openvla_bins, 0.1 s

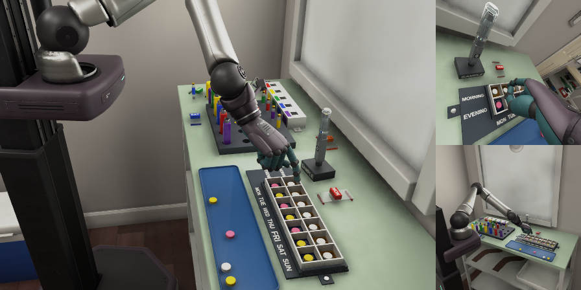R 124 62 895, 1 86 51, 81 30 -51, 0, tips 32 78 95, 28 109 122, 5 40 64, -10 38 59, -22 37 54. Base. Camera 571, -1 -86 -51

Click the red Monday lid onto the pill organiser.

128 134 130 128 128 128 0 128 128 128 128 128 128 128 128 128 128 128 128 128 128 128 128 128 128
